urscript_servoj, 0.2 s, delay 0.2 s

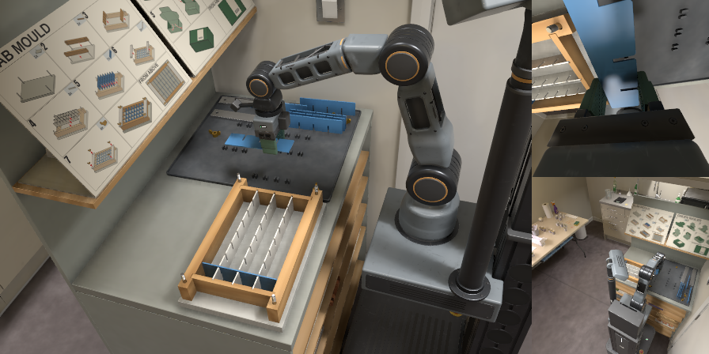R joints 0 10 104 0 68 -3, 466 -3 155, -2 0 -100, 4 -100 0, 49. Torso joints 439. Base. Camera 18 934 968, 34 -66 -67, -92 -37 -10
servoj([0.0086, 0.1672, 1.8165, 0.0002, 1.1812, -0.0480])
rq_move(122)
set_torso([0.439])
set_base([0.000, 0.000, 0.0000])

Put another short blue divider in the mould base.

servoj([-0.1830, -0.0140, 1.9323, 0.0062, 1.2303, 0.1321])
rq_move(149)
